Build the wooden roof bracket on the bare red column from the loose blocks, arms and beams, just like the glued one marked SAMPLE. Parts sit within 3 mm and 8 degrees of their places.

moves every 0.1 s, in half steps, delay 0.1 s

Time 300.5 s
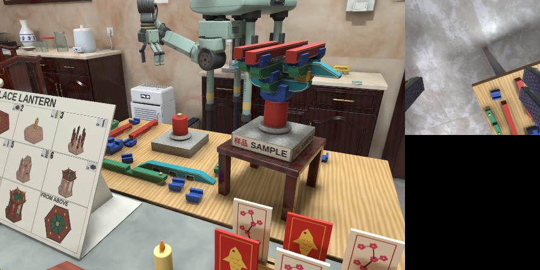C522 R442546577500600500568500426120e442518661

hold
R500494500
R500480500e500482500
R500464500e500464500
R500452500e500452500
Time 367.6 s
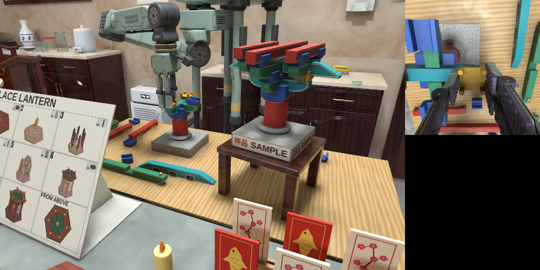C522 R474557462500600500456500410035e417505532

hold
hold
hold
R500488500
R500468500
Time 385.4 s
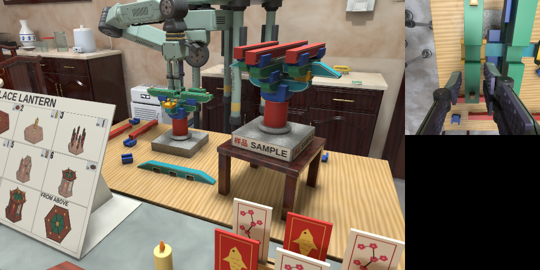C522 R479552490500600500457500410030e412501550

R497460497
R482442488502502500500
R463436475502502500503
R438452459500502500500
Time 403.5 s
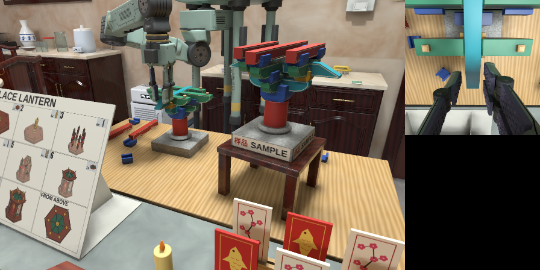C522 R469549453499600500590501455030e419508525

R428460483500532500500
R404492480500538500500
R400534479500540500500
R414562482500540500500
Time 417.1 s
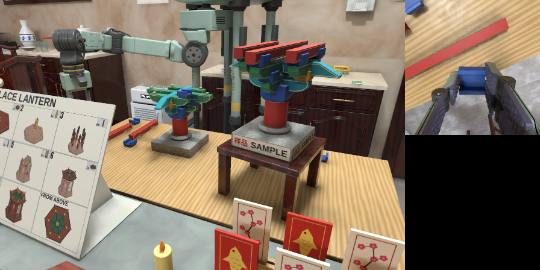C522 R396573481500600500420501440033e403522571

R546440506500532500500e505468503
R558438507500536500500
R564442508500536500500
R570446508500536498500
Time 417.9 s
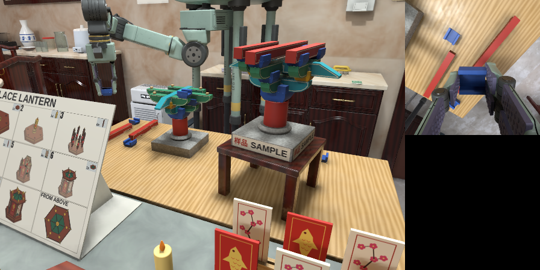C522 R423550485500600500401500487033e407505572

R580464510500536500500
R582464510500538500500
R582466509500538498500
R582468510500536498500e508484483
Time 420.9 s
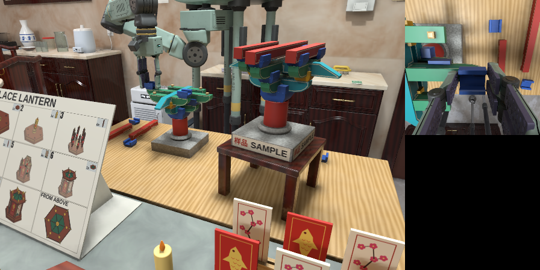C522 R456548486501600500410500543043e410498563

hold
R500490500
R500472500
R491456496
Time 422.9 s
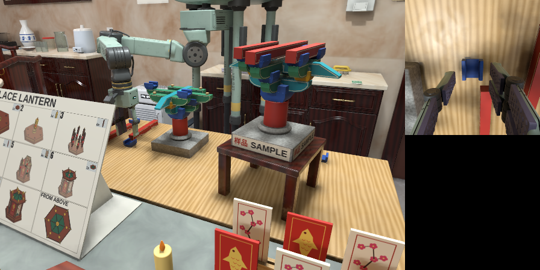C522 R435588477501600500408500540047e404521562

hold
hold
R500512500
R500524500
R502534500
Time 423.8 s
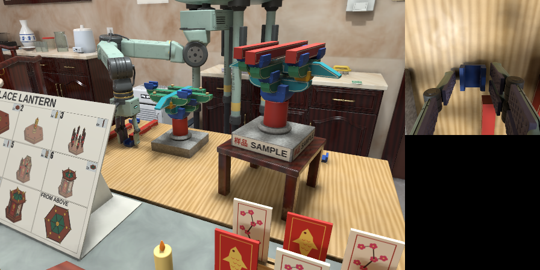C522 R435596477501600500408500540047e403525561

R500504500
hold
hold
hold
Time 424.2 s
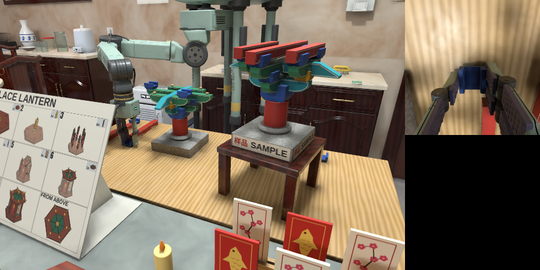C522 R435597477501600500408500540034e403526561

R500498500
R500480500
R500458500500498500500
R500436500500486500500
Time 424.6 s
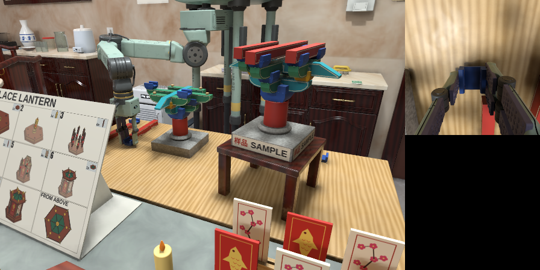C522 R435594477501600500408500540033e403525561

R500424500500474500500
R500422500500468500500
R500432500500470500500
R500456500500480500500
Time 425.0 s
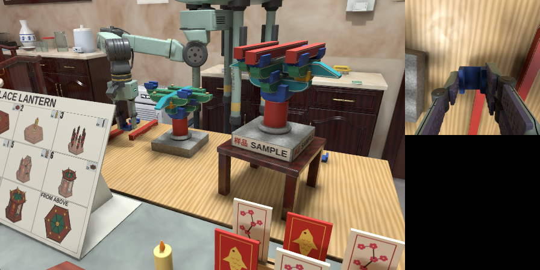C522 R435579477500600500403500523033e404518562

hold
hold
hold
R500500500
R500496500500498500500
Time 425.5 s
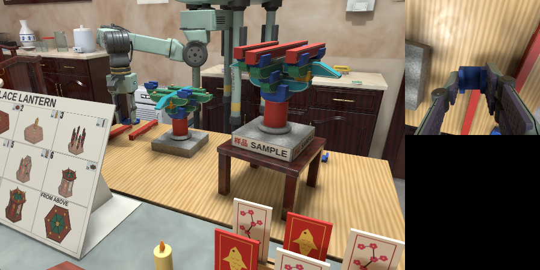C522 R435576477500600500401500517033e405516562

R500480500500492500500
R500460500500482500500
R502440500500474500500e505482497
R504428501500468500500e505480495
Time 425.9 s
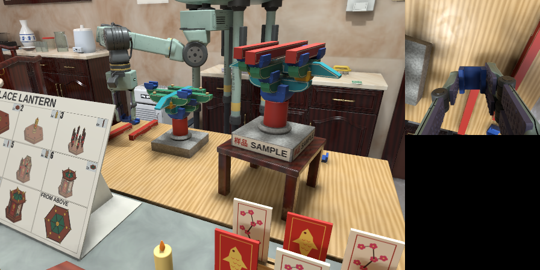C522 R435570477500600500400500509033e405513562

R507422504500464500500e508476494
R509420504502462500500
R513422507502464500500
R517422508500464500500
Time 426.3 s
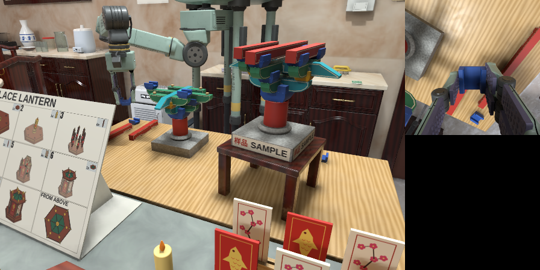C522 R436556478500600500401500487033e406510562

R522424511500462500500
R527426514502462500500
R537430517502462500500
R547438521500464498500
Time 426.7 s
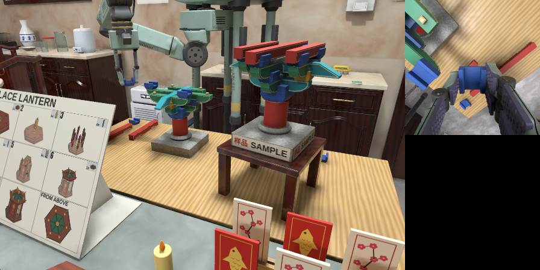C522 R441539480500600500409500458033e409503560

R555452527500464498500
R562462533502462500500
R568478534502462500500
R568490534502464498500
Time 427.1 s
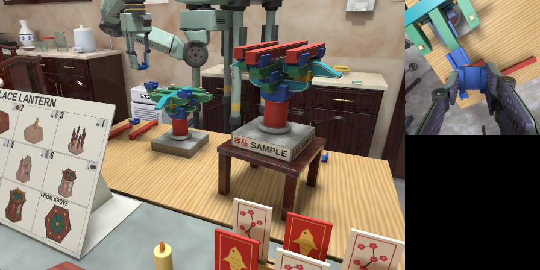C522 R451530485500600500421500438033e410500559

R570506535500464498500
R566522534500462498500
R551544526500464498500e498506498
R537560519502466498500e495508505
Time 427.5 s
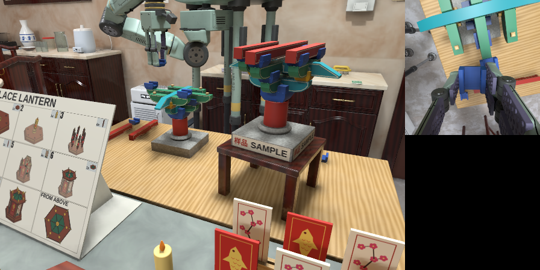C522 R465530492499600500440500420033e410501556

R518558510500476498500
R507548504500484500500
R500528500
R500510500500498500500
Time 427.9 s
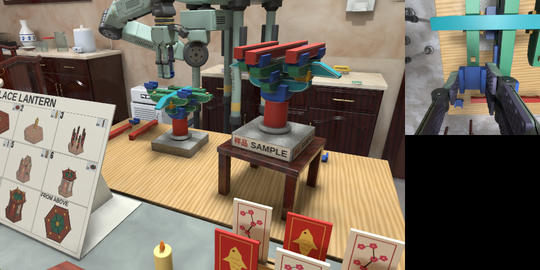C522 R470542495500600501456501410033e409504556

hold
hold
R510502494
R521504488
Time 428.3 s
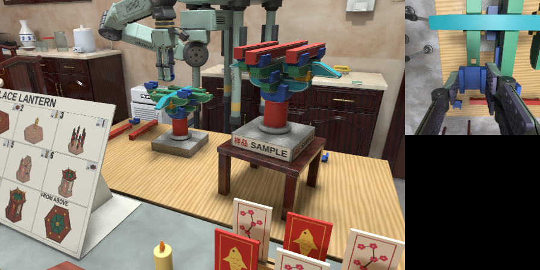C522 R470543495500600501457500410033e409504556

R521508488
R512510492
R504514499
R500516500
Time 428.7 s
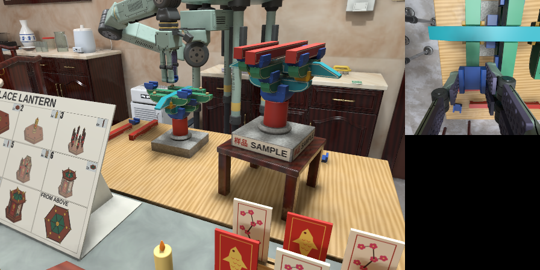C522 R474544493500600501457501410033e410504553

R500514500
R500510498
R502506500
hold
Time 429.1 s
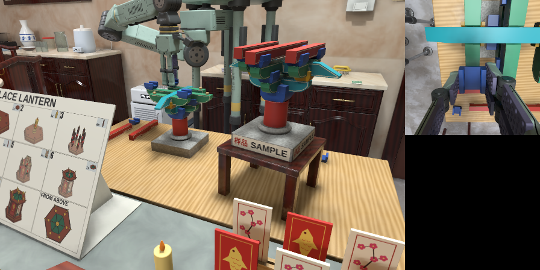C522 R474547493500600501456501410033e409505553

hold
hold
R500500498500500500514
R500500500500500500511
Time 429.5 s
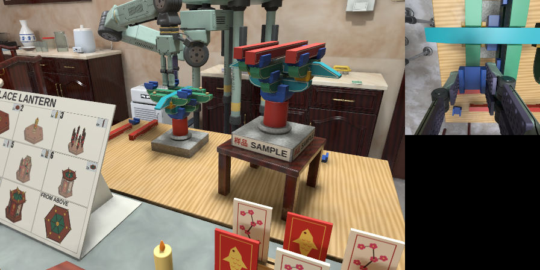C522 R474547493500600501456500410033e409505553

R500500500
hold
hold
hold
R500490500
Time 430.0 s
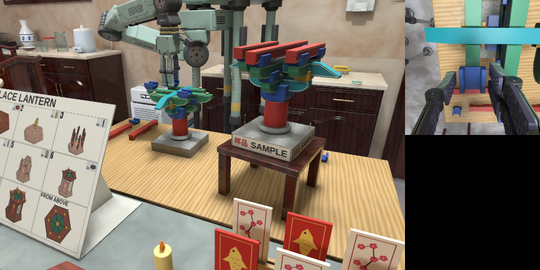C522 R474547493500600501456500410044e409505553

R500474500
R510460492
R528454478
R545466463500500500503
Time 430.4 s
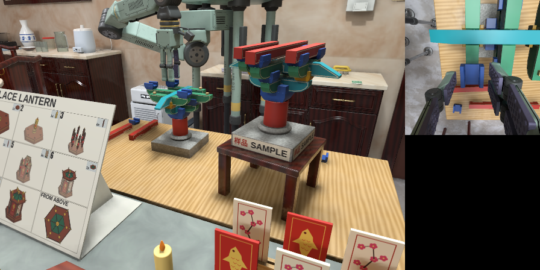C522 R476540491500600501456500410044e412501550

R557488456
R555506457
R545512465
R528510478
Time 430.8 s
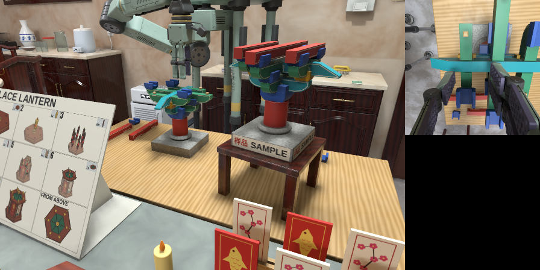C522 R486539483500600501456501410047e417496540

R513504489
hold
R500500500
hold
hold
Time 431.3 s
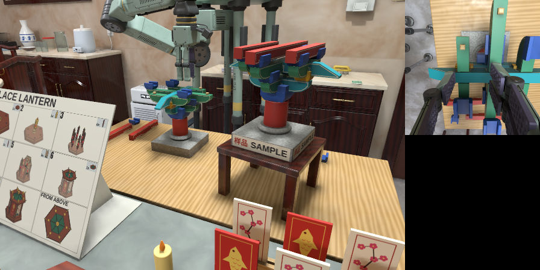C522 R488540481500600501456500410047e419496536

B499500500
B491501500
B478503500
B463505500
B451507499
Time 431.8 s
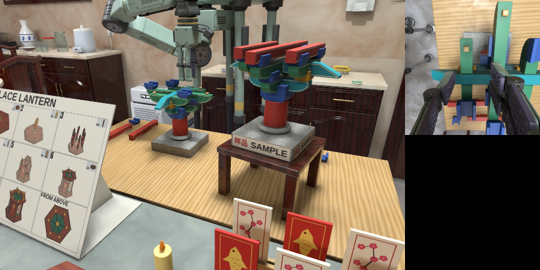C522 R493540484500600501456501410047e425496541

B443508499
B439508499
B440508500
B448507500
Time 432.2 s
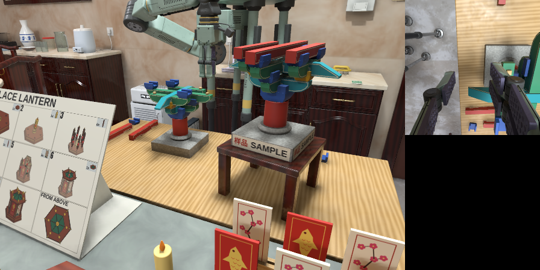C522 R509540496500600501456501410047e440496551

B460506500
B474504499
hold
hold
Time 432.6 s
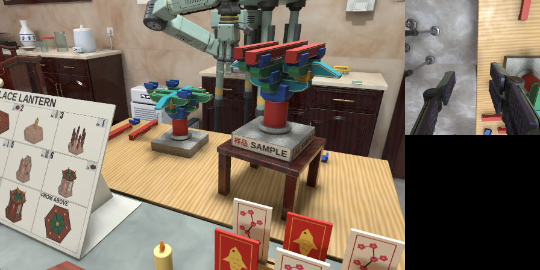C522 R524540506500600500456500410047e455496561

hold
hold
hold
hold
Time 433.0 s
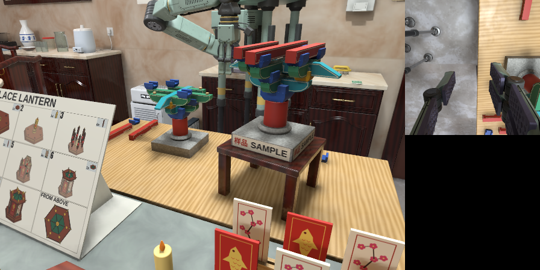C522 R524540506500600500456500410047e455496561

hold
R513508489
R528516476
R547526457
